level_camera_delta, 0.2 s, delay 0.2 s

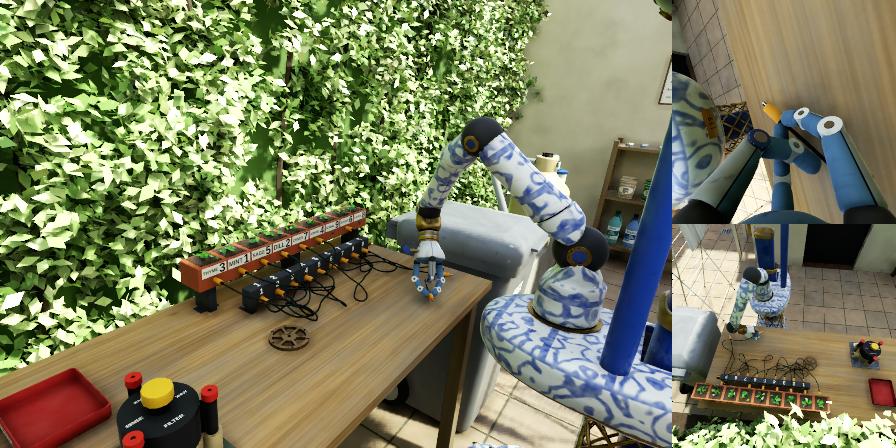R 296 565 1083, 0 82 -57, 1 57 82, 14, tips 0 29 102, 9 0 143, -8 0 144. Base. Camera 602, 1 32 95, 100 -4 0

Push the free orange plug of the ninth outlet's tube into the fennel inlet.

R453452554500552500499t500500500i484499491m516498492 B500500500
